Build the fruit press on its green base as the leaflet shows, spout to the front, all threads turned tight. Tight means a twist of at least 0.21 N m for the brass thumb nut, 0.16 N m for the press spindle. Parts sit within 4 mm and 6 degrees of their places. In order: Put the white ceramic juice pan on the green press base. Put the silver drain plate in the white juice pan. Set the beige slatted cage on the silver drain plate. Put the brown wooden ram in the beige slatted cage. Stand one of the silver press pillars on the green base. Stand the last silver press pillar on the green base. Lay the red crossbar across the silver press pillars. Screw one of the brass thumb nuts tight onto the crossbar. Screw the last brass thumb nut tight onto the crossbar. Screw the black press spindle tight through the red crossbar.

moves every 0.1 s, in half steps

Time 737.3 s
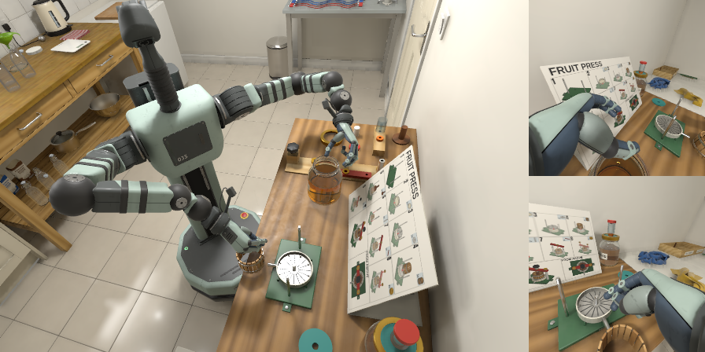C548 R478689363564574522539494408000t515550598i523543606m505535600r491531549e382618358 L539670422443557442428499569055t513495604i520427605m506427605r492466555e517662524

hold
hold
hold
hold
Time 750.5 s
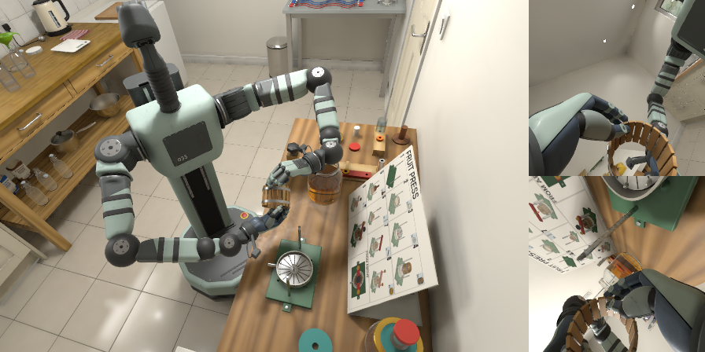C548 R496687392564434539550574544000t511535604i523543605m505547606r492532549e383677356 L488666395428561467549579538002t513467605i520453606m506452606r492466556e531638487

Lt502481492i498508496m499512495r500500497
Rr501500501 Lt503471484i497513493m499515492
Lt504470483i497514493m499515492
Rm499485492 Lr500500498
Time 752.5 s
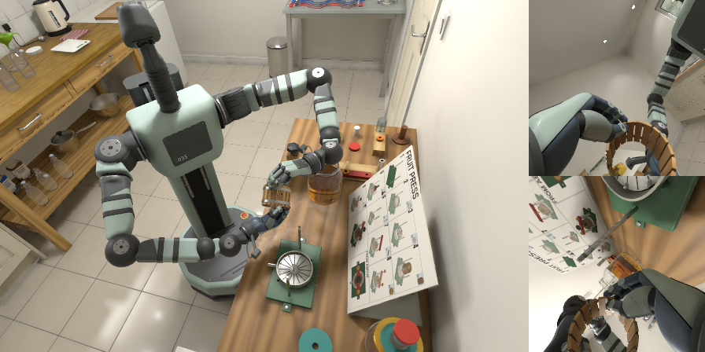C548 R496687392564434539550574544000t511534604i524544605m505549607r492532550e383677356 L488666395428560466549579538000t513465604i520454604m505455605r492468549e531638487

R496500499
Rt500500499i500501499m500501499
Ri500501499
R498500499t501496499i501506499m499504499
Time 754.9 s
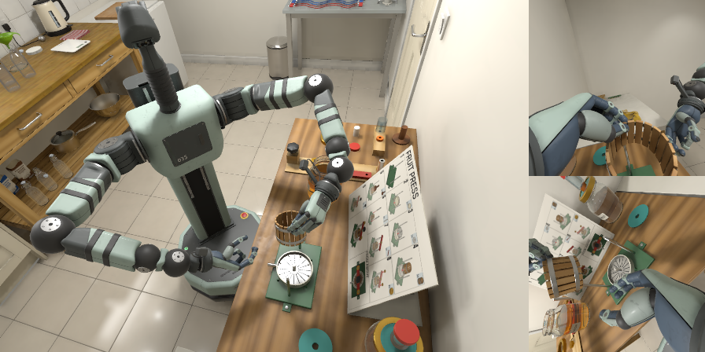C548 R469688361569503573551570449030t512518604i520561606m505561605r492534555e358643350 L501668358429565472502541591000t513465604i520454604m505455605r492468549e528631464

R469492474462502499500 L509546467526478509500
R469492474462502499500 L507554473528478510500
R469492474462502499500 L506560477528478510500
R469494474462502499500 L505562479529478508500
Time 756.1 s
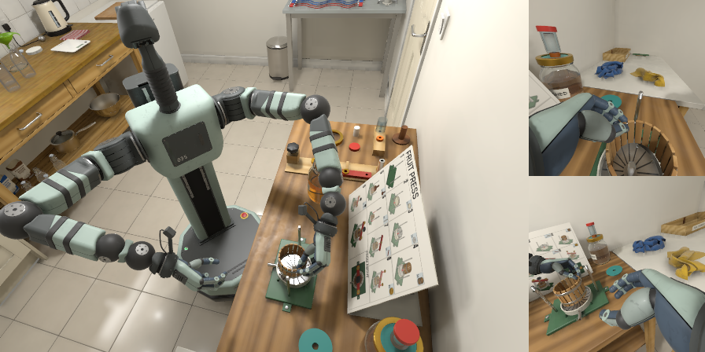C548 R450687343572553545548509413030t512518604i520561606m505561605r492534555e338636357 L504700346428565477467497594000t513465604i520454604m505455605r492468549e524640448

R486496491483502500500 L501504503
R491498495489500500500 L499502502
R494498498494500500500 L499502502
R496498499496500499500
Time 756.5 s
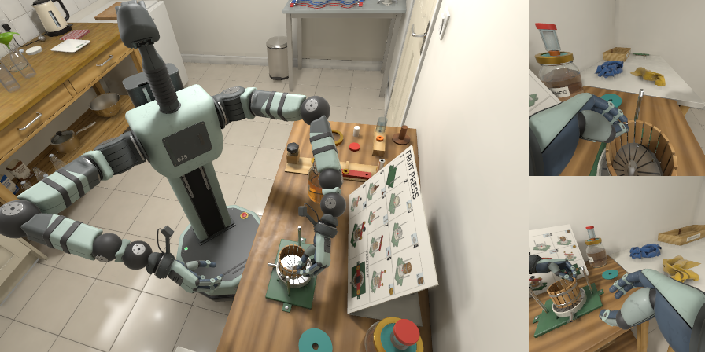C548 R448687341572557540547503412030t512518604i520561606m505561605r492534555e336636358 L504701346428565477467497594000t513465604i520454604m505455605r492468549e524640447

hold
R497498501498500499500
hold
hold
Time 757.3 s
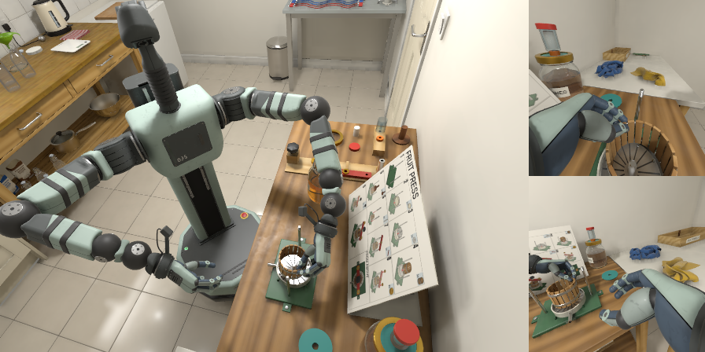C548 R448687341572557540548502412030t512518604i520561606m505561605r492534555e335637358 L504701346428565477467497594000t513465604i520454604m505455605r492468549e524640447

hold
hold
hold
hold
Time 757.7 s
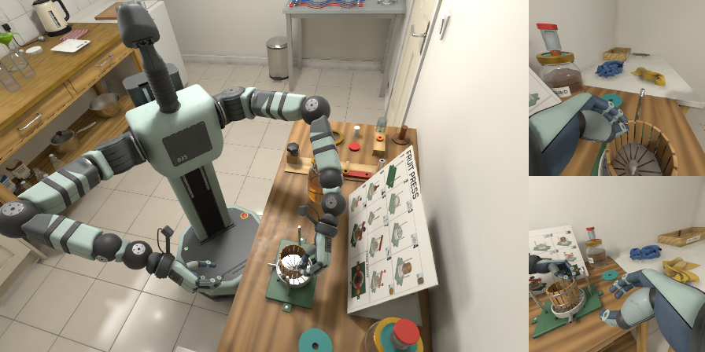C548 R448687341572557540548501412030t512518604i520561606m505561605r492534555e336636358 L505701347428565477467497594000t513465604i520454604m505455605r492468549e524640447

L499498502499500497500
L499500502498500493500
L499500504497500490500
L499502504498500489500
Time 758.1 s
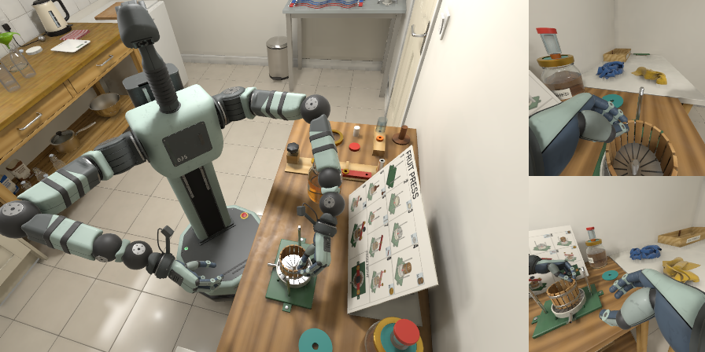C548 R448687341572557540548502412030t512518604i520561606m505561605r492534555e336637358 L505701347431568476467501594000t513465604i520454604m505455605r492468549e524639448

L499500502497500490500
L499500502496500492500
L499504502
L499506502
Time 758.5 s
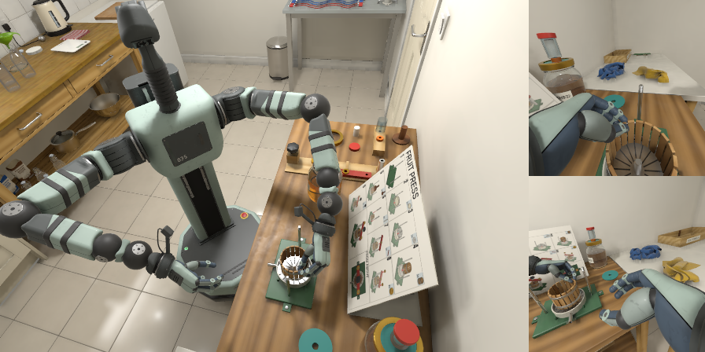C548 R448687341572557540548502412030t512518604i520561606m505561605r492534555e336637358 L505702346434571474467504594000t513465604i520454604m505455605r492468549e524639448

L499508502
L499508504
L501508504
L501508504
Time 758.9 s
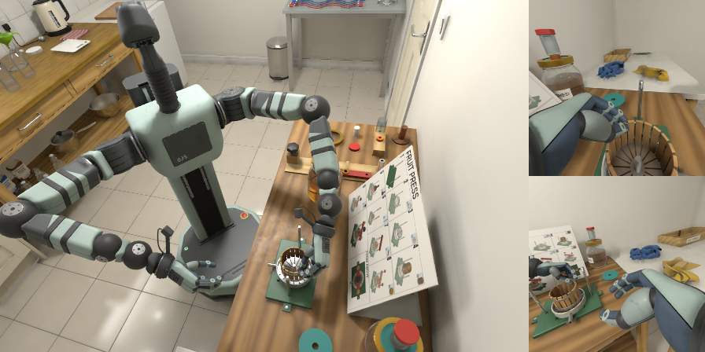C548 R448687341572557540548502412030t512518604i520561606m505561605r492534555e336637358 L505704347434571474467504594000t513465604i520454605m505455605r492468549e524640447

L501508503
L501508503
L501504503
hold
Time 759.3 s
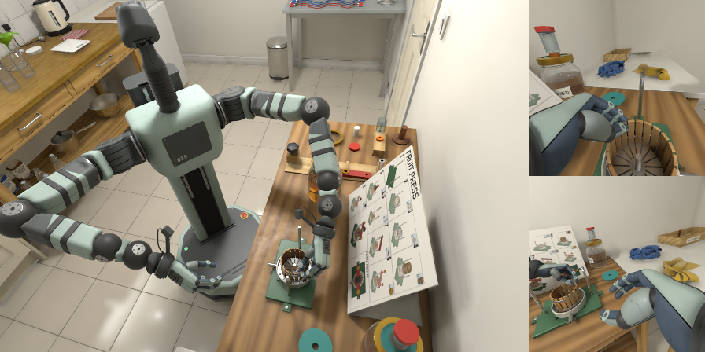C548 R448687341572557540548501412030t512518604i520561606m505561605r492534555e336636358 L505706347434571474467504594000t513465604i520454605m505455605r492468549e524641447

R499500502
hold
Lt502478489i498510495m500511494
Lt501492497i499504498m500504498
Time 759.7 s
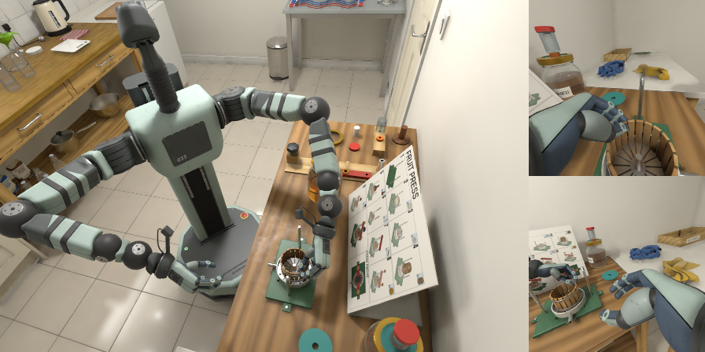C548 R448687341572557540548501412030t512518604i520561606m505561605r492534555e336637358 L505706347434571474467504594000t514465604i520454604m506455605r492468549e524641447

L499498502t499500500i500499500m499500500
L499496502t499500500m498499500
Lt499500500i500499500
L499496502t500500499i500499500m499499500
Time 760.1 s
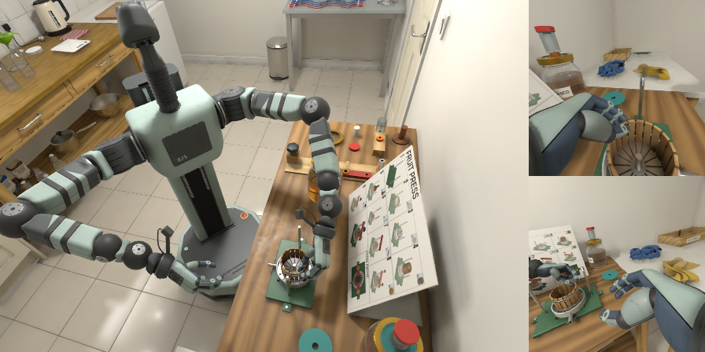C548 R448687341572557540548502412030t512518604i520561606m505561605r492534555e336637358 L505706347434571475467504594002t514468605i520452605m506453605r492468549e524641447

Lt500502499i500497500m499497500
L499496504t499508499i500493500m499492499r500500502
L499494504t499512500i500490501m500490500r500499504
L499484502t499513500i500488500m500489500
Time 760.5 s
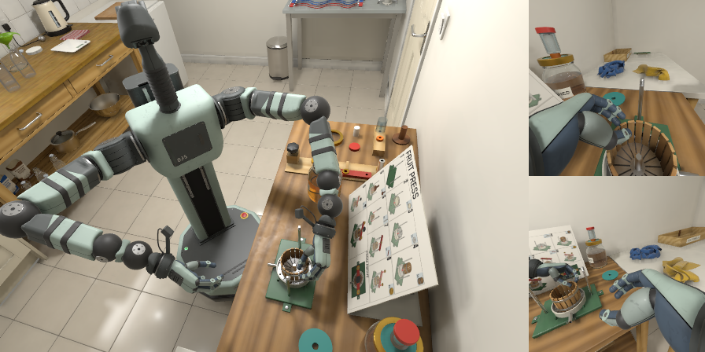C548 R448687341572557540548502412030t512518604i520561606m505561605r492534555e336637358 L505705347434571474467504594015t513474604i520446605m505447605r492468551e524640447

L499470502t500512500i500488500m501489500r500499504
L505450510500498500500t500511500i500488500m501489500
L513432524503494499500t500510500i500490500m501490500r500499502
R499498504 L529430544505488498500i500494500
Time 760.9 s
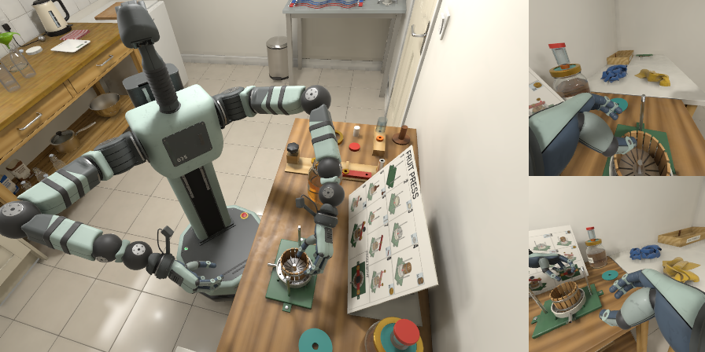C548 R448687341572557540548502412030t512518604i520561606m505561605r492534555e335637358 L508693350436572473464503593045t513489604i520430605m506432605r492466555e525634452

L543436564507482498500i500498500m500497500
L552442575510478497500i500501500
L554446576510478497500e507468579
L556452577510478497500e503478575
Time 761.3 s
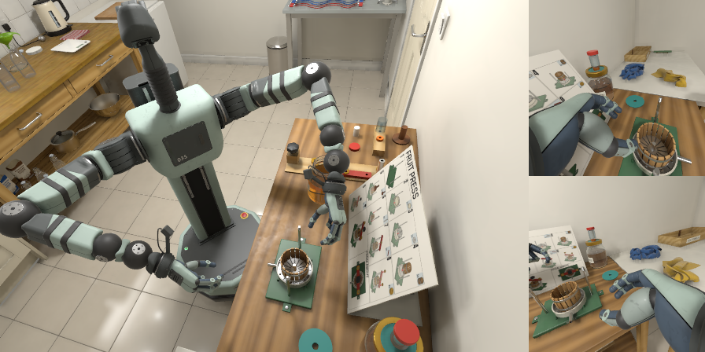C548 R448687341572557540548501412030t512518604i520561606m505561605r492534555e335637358 L519681365442575468449498586048t513491604i520430605m506431605r492466555e527624469

L557456579510476495500e499482576
L558464582510476495500
L558470582510478497500
L560476584511478498500
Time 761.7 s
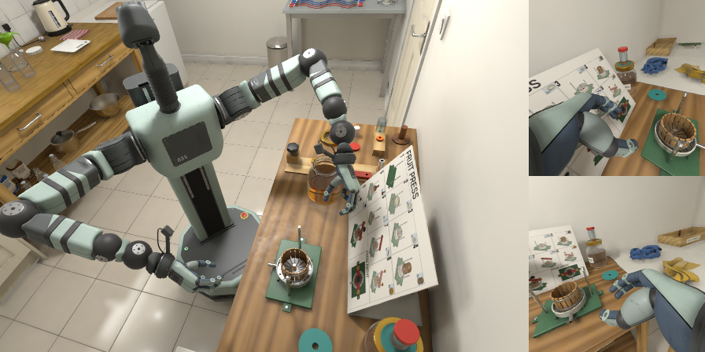C548 R448687341572557540548501412030t512518604i520561606m505561605r492534555e335637358 L533674383451579464435494575048t513491604i520430605m506431605r492466555e527622486

L561484585512476496500
L561490585510476495500
L560494584510478497500
L561496585510478497500e499534544
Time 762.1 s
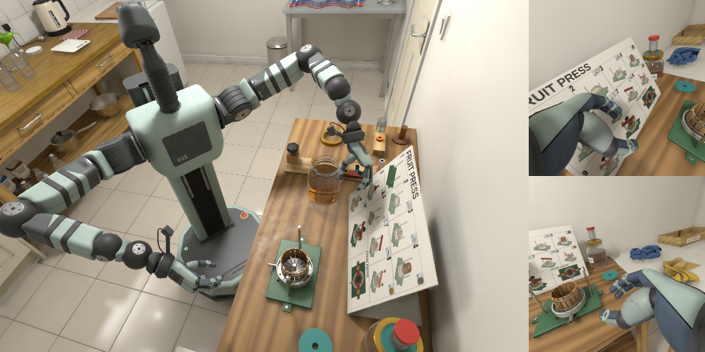C548 R448687341572557540548501412030t512518604i520561606m505561605r492534555e336637358 L547672401460583462422490562048t513491604i520430605m506431605r492466555e525625500

L562498583510478495500e504548537
L561498585510478495500e502548530
L563498586512476496500e500540523
L561498585510476495500e500536519
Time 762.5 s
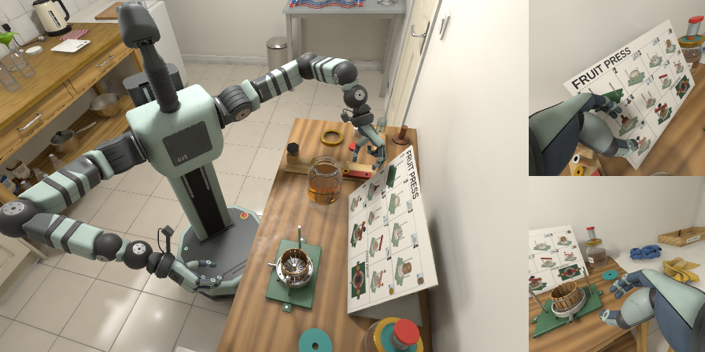C548 R448687341572557540548502412030t512518604i520561606m505561605r492534555e336637358 L562672419469587462412489546048t513491604i520430605m506431605r492466555e526636508

L561498585510478497500
L561498585510478497500
L560498582510478495500
L560498582510476495500
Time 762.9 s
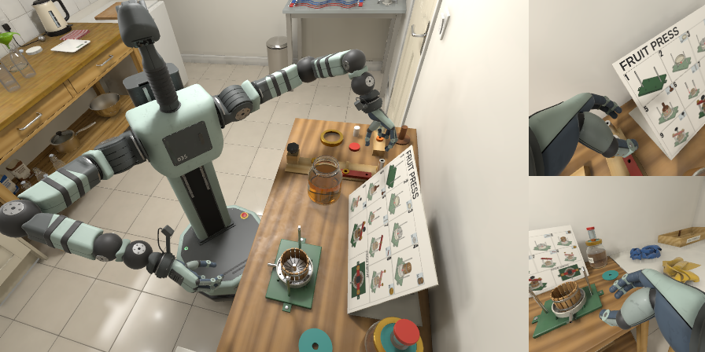C548 R448687341572557540548501412030t512518604i520561606m505561605r492534555e336637358 L576672438478590463405489530048t513491604i520430605m506431605r492466555e525641512

L562498583510476495500
L560502582510478495500
L560504582512478496500
L560510582511476498500
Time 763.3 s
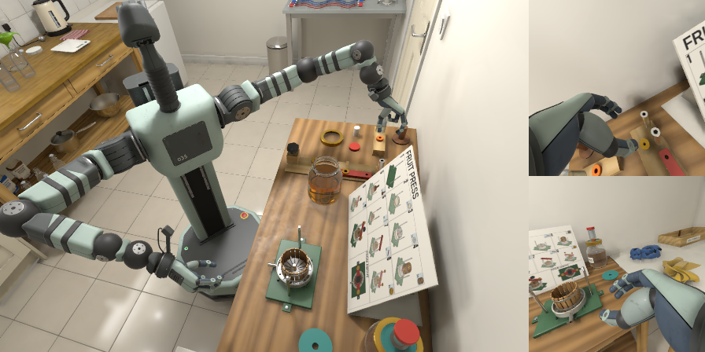C548 R448687341572557540548501412030t512518604i520561606m505561605r492534555e336637358 L591673456486594467401490512048t513491604i520430605m506431605r492466555e525642512

L560514582510476495500
L559522580510476495500
L558528577510476495500
L556536577510476495500
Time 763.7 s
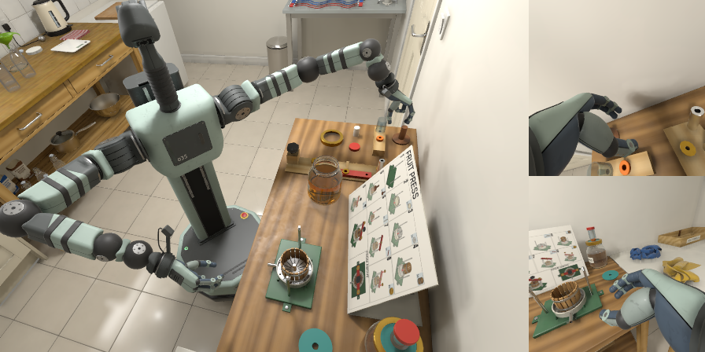C548 R448687341572557540548501412030t512518604i520561606m505561605r492534555e336637358 L605679474494596473401492493048t513491604i520430605m506431605r492466555e525642512

L550540570510478495500
L530524542506486496500
hold
hold
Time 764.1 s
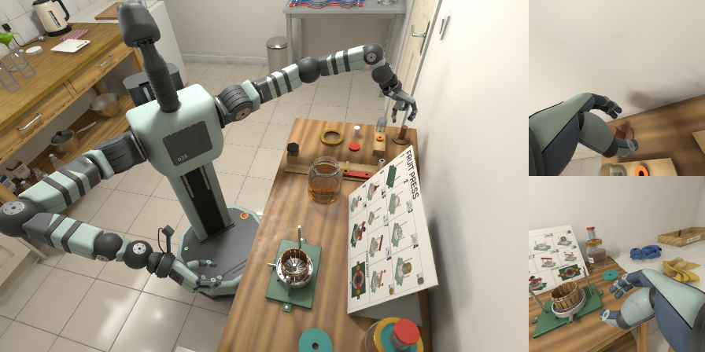C548 R448687341572557540548502412030t512518604i520561606m505561605r492534555e336637358 L611683481499597476401495485048t513491604i520430605m506431605r492466555e525641511

hold
L496498501
hold
L509512516503494499500
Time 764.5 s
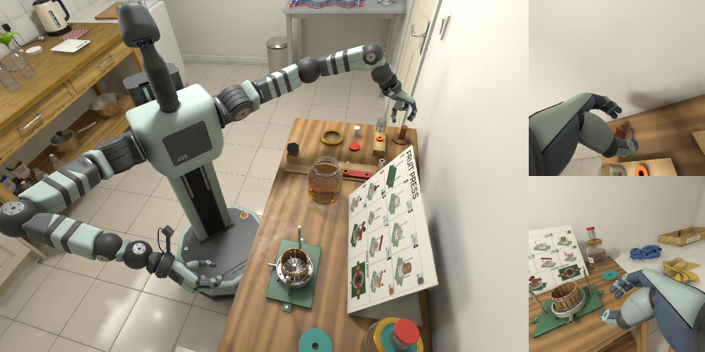C548 R448687341572557540548501412030t512518604i520561606m505561605r492534555e336637358 L611684482499597476401495484048t513491604i520430605m506431605r492466555e525642511

L531534545507484498500
L544548562508480496500
L545550560508480496500
L534544548508484496500
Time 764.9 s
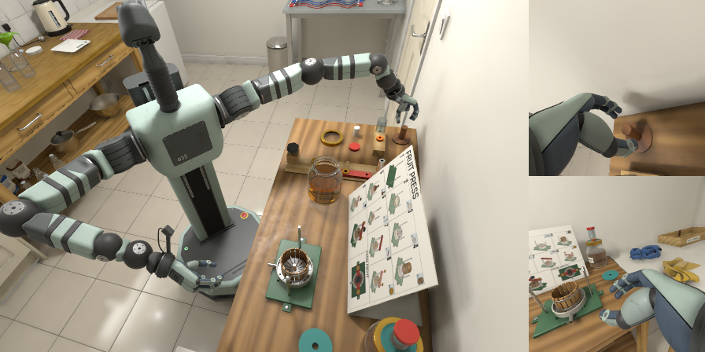C548 R448687342572557540547501412030t512518604i520561606m505561605r492534555e336637358 L620694494503598482404498470048t513491604i520430605m506431605r492466555e527640505

L519536530505490498500
L509528518
L503518510501498498500
L499512504
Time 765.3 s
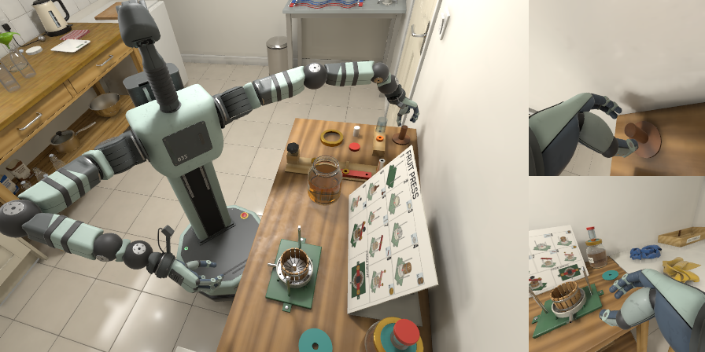C548 R448687341572557540548502412030t512518604i520561606m505561605r492534555e336637358 L623700497505599484405499468048t513491604i520430605m506431605r492466555e529642501

L497508501
L497504501
hold
L496500501
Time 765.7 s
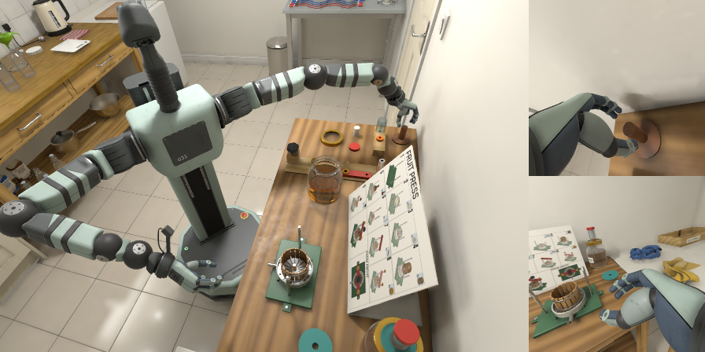C548 R448687341572557540548502412030t512518604i520561606m505561605r492534555e336637358 L623702497505599484405499467048t513491604i520430605m506431605r492466555e529643501

hold
hold
hold
hold
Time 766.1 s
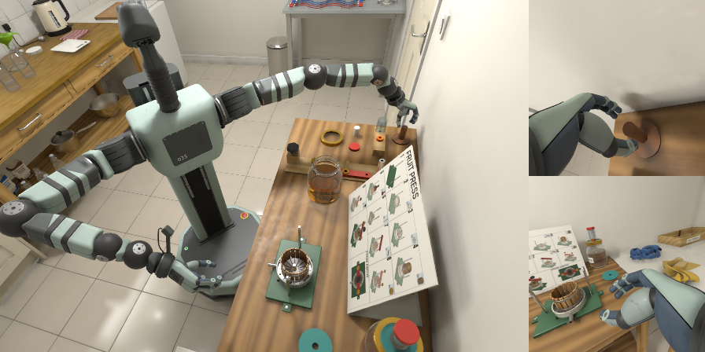C548 R448687341572557540548502412030t512518604i520561606m505561605r492534555e336637358 L623702497505599484405499467048t513491604i520430605m506431605r492466555e529643501

hold
L494496498
hold
L494496500
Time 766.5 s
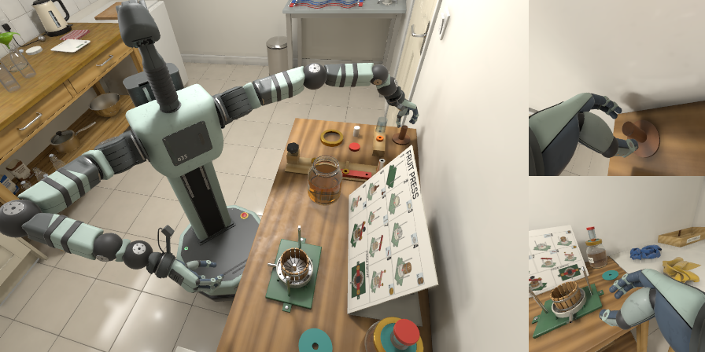C548 R448687341572557540548502412030t512518604i520561606m505561605r492534555e336637358 L623702497505598483406499467048t513491604i520430605m506431605r492466555e529643501

hold
hold
L497502501501498498500t500497500i500502500m500502500
L497508501t500494500i500505500m500505500
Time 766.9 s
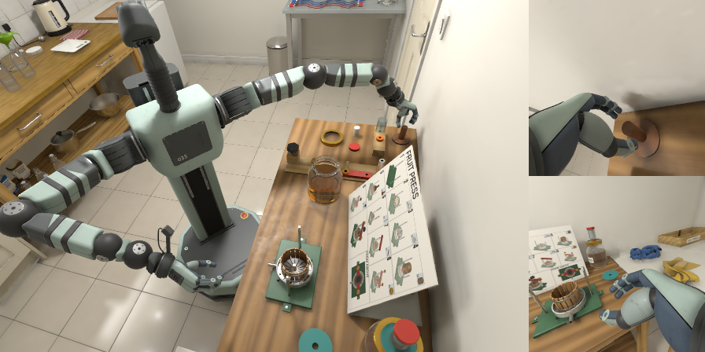C548 R448687341572557540548502412030t512518604i520561606m505561605r492534555e336637358 L623702497506599484406500467047t513491604i520431605m506431605r492466555e529643502

L496514501
L496518501t500495500i500505500m500505500
L497516501t500496500i500505500m500505500
L497510501t500496500m500505500
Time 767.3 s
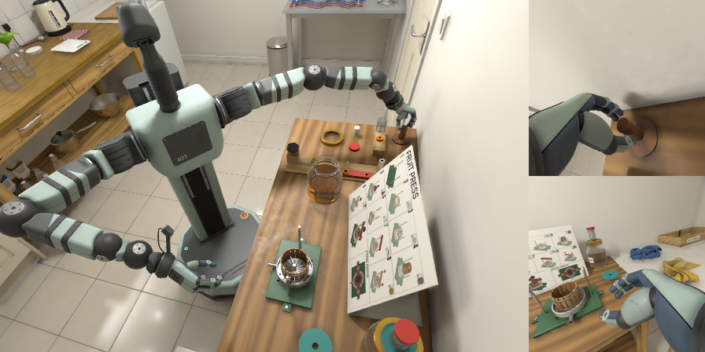C548 R448687341572557540548502412030t512518604i520561606m505561605r492534555e336637358 L623707497506599484406500467034t513484604i520438605m505438605r492466555e529644502

Li500504500m500505500
Lt500497500i500504500m500505500
Lt500497500i500504500m500505500
Lt500496500i500504500m500505500
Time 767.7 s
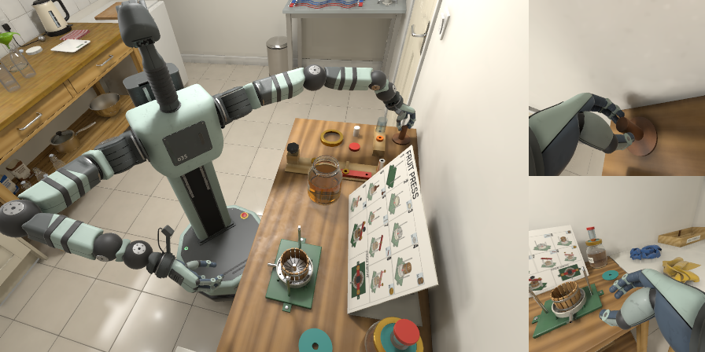C548 R448687341572557540548501412030t512518604i520561606m505561605r492534555e336637358 L623707497506599484406500467025t513481604i520442605m505444605r492466555e529644502

Li500504500m500505500
Lt500496500i500504500m500505500
Lt500496500i500504500m500503500
Lt500501500i500504500m500499500
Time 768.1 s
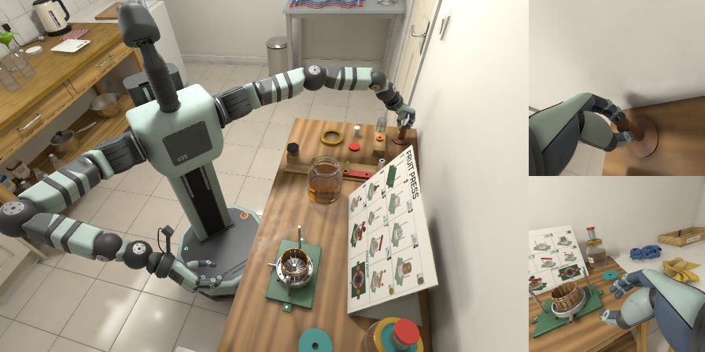C548 R448687341572557540548501412030t512518604i520561606m505561605r492534555e336637358 L623707497506599484406500467019t513479605i520446605m505447606r492466555e529644502

Lt500497500i500501500m500502499
L496486501t500490498i499503499m500506498r500500499
L494470498t501486496i499504498m499507497r500500497
L490444492500502500500
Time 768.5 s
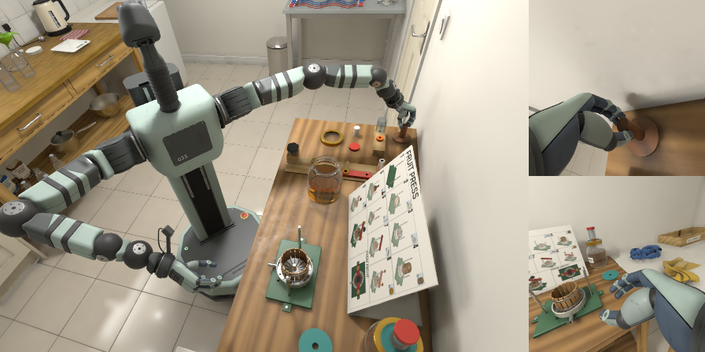C548 R448687341572557540548502412030t512518604i520561606m505561605r492534555e336637358 L623704497506599484406500466017t513478604i520446605m505448605r492466554e529643503

L484422486500504500500t501487496i499507498m499507497
L476406479500508500500t501488497m500507498r500500498
L471402473500510500500r500500498
L472400471500510500500t501486497i499508498r500500498
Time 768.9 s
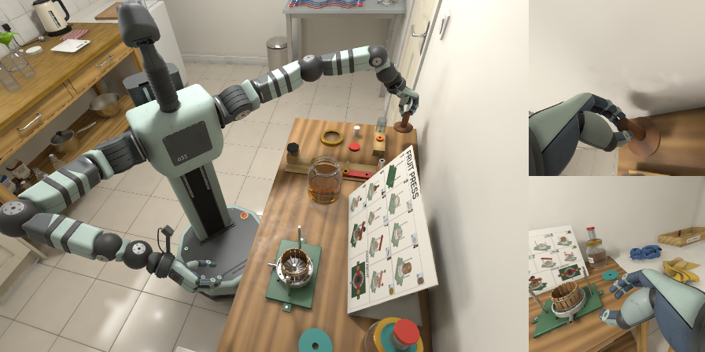C548 R448687341572557540548501412030t512518604i520561606m505561605r492534555e336637358 L618683492505598483404500472017t513477604i520447605m505449605r492466551e527637506

L472398471500508500500m500507497r500500498
L470400471500508500500t501486496r500500498
L470400471500508500500r500499498
L471400473500510500500
